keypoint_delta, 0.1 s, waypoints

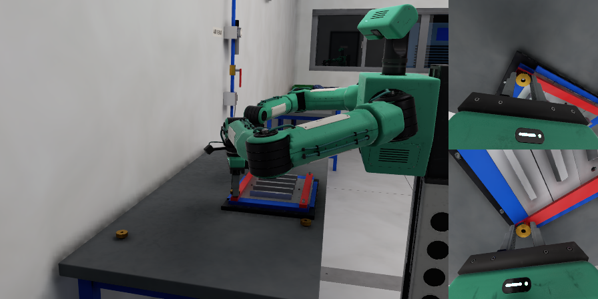R 125 448 1630, 0 100 -1, -60 0 -80, 31. L 42 446 1318, 0 100 0, -7 0 100, 31. Base. Camera 1356, 0 23 97, 100 -1 0

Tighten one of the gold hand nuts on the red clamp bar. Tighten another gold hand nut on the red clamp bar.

R500500502506500466493500534 L499499500528501478476501522 B500499500
